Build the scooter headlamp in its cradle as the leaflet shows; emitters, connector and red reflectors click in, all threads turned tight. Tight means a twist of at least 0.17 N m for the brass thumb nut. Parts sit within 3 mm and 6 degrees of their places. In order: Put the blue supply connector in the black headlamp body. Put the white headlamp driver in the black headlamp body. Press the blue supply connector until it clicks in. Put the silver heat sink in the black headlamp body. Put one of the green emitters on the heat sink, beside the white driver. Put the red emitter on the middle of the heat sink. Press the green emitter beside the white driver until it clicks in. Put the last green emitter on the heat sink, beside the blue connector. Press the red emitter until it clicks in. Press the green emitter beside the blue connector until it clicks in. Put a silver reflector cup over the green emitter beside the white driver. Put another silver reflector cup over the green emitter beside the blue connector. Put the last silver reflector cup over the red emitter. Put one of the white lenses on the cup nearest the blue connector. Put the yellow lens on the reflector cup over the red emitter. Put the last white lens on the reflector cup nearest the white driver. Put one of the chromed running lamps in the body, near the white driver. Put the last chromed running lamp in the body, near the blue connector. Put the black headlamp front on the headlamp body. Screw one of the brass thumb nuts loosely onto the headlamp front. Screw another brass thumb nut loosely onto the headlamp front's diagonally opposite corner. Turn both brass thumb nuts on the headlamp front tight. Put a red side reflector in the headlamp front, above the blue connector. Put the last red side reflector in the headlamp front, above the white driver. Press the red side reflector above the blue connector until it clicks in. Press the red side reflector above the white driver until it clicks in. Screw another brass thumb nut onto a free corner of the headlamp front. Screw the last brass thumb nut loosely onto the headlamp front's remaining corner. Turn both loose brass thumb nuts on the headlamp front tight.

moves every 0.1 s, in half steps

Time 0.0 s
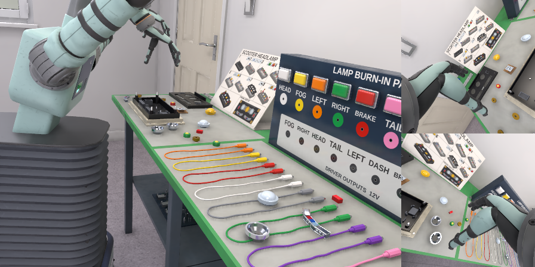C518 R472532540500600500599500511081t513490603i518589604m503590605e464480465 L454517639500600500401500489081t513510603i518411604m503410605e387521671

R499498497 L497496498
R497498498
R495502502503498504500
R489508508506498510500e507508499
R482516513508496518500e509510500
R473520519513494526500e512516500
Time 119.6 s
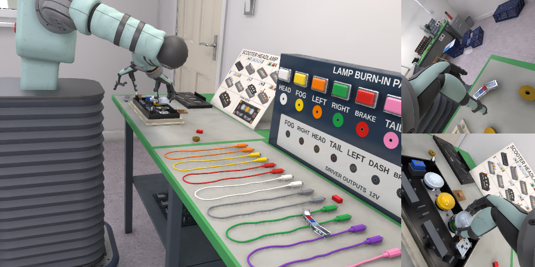C518 R470573582500600500574500567039t513513604i518565605m503565605e483519498 L419578647500600500599500511059t513508604i514412604m505462572e388501678

Lt500501500m500501494
hold
Lm500500497
hold
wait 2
R499498497 L499498497t500495501i500511502
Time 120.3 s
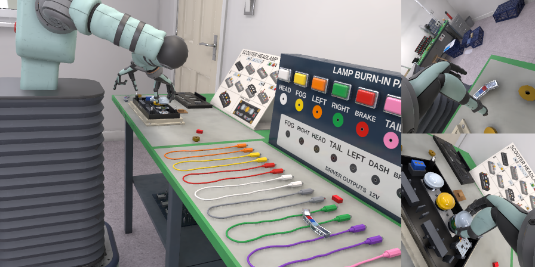C518 R470573582500600500574500567039t514513605i518565605m503565605e483519498 L419578647500600500599500511060t513510603i513411604m505464563e388501678

R498500499 L499500497t500490501i500517502
R498502499 L499502497t500488501i500516501
R498504499 L499504497t500487500i500512500
R498504499 L499504497t500489500i500511500
R498502499 L499504497t500489500i500511500
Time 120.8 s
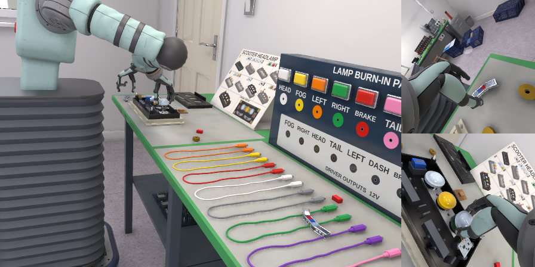C518 R470575582500600500574500567039t514513605i518565605m503565605e483520498 L420580647500600500599500511032t513493605i513433606m505464563e388502678

R498502499 L499506497502502501500t500488500i500505500
R499502497 L499508497t500498500
R499502497 L499508497t500497499i500506499m500500499
R498502499 L498510499t500501500i500502500
R498502499 L498510499t500496500
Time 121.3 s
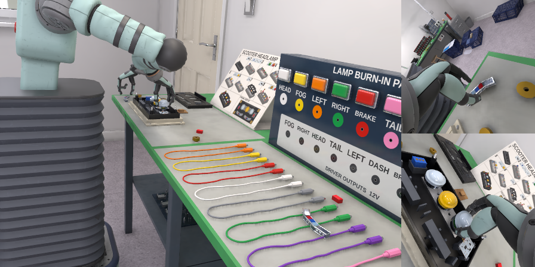C518 R470576582500600500574500567039t514513605i518565605m503565605e482521498 L420583647500600500600500510022t513487604i513440605m505464562e389504678

R499504497 L498512499t500499500i499500500
R499506497 L499514497t500492499i500507499m500500499
R499508497 L499518497t500498500i499500500m500500501
R499508497 L499516497t500496500i501503500m500499500
R498506499 L499510497t499500500i500497500m500500501
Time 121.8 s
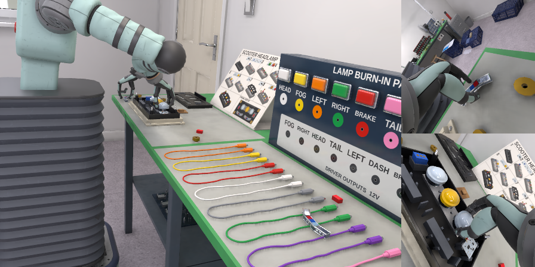C518 R470578582500600500574500567039t514513605i518565605m503565605e482522498 L420587647499600500600501510017t513482604i513442605m505464562e390508677

R498502499 L498504499i500498500
hold
hold
L499496497
hold
hold
L499496497
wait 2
Rt500514497i499491498m500495499 Lt500498500i499502500
Rt500505500i500497500m500498500 L499498497t501493500i500508500
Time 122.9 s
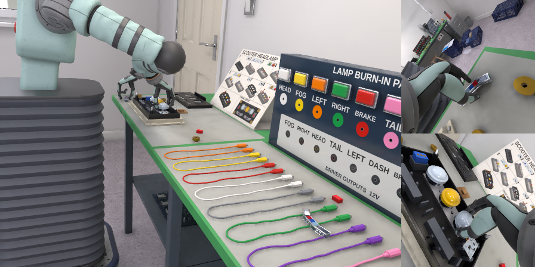C518 R470579582500600500574500567039t513513605i518565605m503565605e482523498 L420588646500600500600500510017t512482604i513440605m505464562e390508677

Rt500499500i500501500m500501500 Lt500489500i500511500
Rt500499500 L499496497t500498500i500504500
Rt500499500i500502500m500502500 Lt500494499i501507498m500500499
Rt500498500i500502500m500503500 Lt501488497i502512496m500500497
Rt500495500i500506500m500506500 Lt502482495i503517494
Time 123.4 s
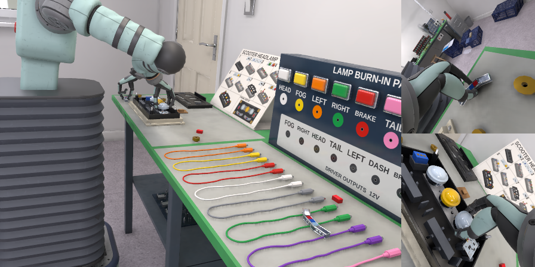C518 R470579582500600500574500567044t513510605i518567605m503567605e482523498 L420588646500600500600500510005t513474604i513449604m505464561e390508677

Rt500494500i500506500m500506500 Lm500500497
Rt500496500 Lm500500497
Lt501484494
R499494497t499500500 L498494499m500500497
R499476497e508482502 L498476499t502484494
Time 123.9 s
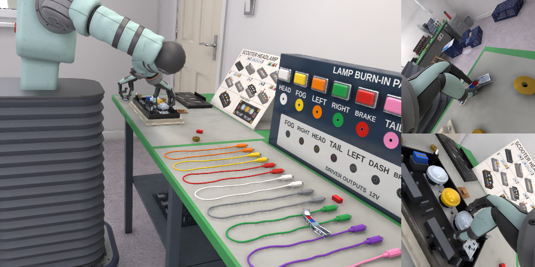C518 R470579582500600500574500567055t513505605i518573605m503573605e482523498 L420588646500600500600500510003t513472604i514450605m505464558e390508677

R500458496e511470501 L499458497
R507460488 L497460496500498500500i502516494m500500498
R520470477500502500500 L497470494500496500500
R544482449500506500500 L497476494500494500500
R566490427500506500500 L495480493500492500500m500499498
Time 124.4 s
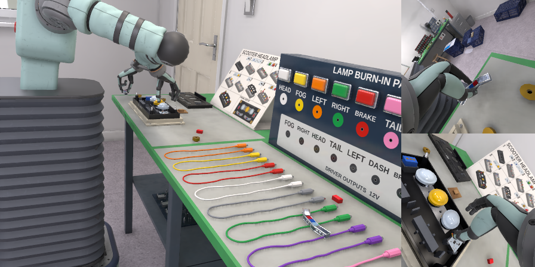C518 R474571579500600500575500567055t513505605i518573605m503573605e484515491 L419580646500600500599500512003t513472604i513449605m505464555e389502678

R575500416500508500500 L493484487500488500500
R576504414500508500500 L492486486500482500500
R576504417500508500500e486466419 L487486482500476500500
R576504417500508500500e482464426 L483486477500472500500
R576506417500508500500e478468433 L483488477500468500500
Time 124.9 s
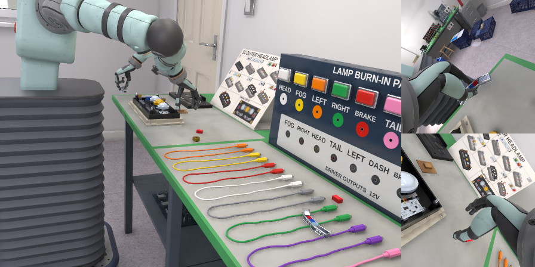C518 R496572554500600501580500561055t512505605i518573605m503573605e480507467 L417576642500600500595500531003t513472604i513449605m505463553e385500679

R577506415498508499500 L483486477500468500500
R576506417498508499500 L481486476500468500500
R576504417500508500500 L483486477498470499500
R576504417500508500500 L486488481498474499500
R576504417500508500500 L488492484499480502500
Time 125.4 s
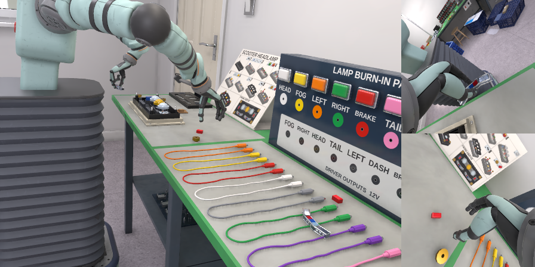C518 R515574533500600500583500555055t512506605i518573605m503573605e473500454 L413573636501600500584499555003t513472604i513449605m505463553e379497681

R576506417499508497500 L493494492499490502500
R576506417499508497500
R575504416500508500500e499486497
R576504417500508500500e504488505
R575504418498508499500
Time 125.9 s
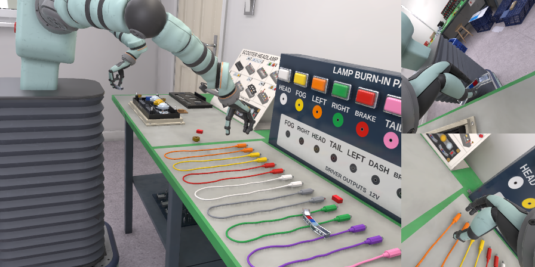C518 R539577507500600501588500548055t512506605i518573605m503573605e472496451 L412573635500600500580500560003t513472604i513449605m505463553e378497681

R572502421498508499500
R559502435499506497500
R543502451499504497500
R522500473
R507496492500500500500
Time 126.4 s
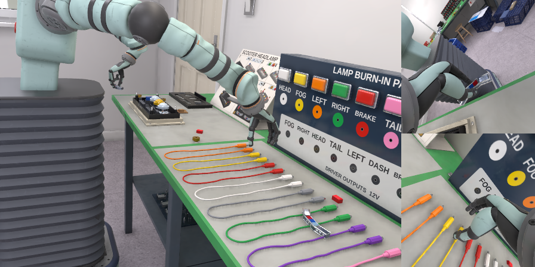C518 R553578491500600500590500544055t512506605i518573605m503573605e473500453 L412573635500600500580500560003t513472604i513449605m505463553e378497681

R498496499
hold
hold
hold
L497500501
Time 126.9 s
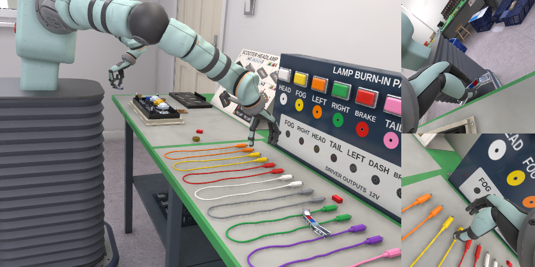C518 R553578491500600500590500544055t512506605i518573605m503573605e473500453 L412573635500600500580500560003t513472604i513449605m505463553e378497681

R498496503
L497498501
hold
hold
B500499499
B502493495
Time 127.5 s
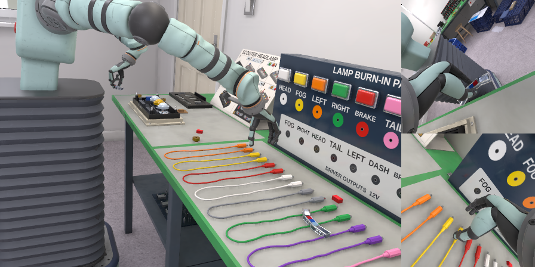C518 R553578491500600500590500544055t512506605i518573605m503573605e473500453 L412573635500600500580500560003t513472604i513449605m505463553e378497681

B505481487
B507467478
B509455470
B511446464
R500502491 B512442461
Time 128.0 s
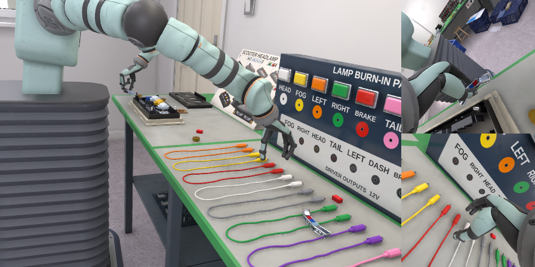C518 R557578465500600500593500537055t512506605i518573605m503573605e475500428 L428573618500600500584500554003t513472604i513449605m505463553e402497663

B512442461
B512445463
B510452467
B508462473
B506474482
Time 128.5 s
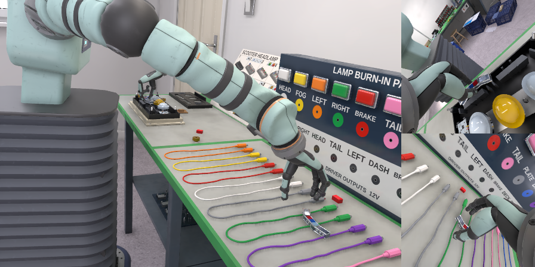C518 R561579410500600501597500523055t512506605i518573605m503573605e474500392 L455573581499600500591500541003t513472604i513449605m505463553e431497635

B503487492
hold
hold
hold
hold
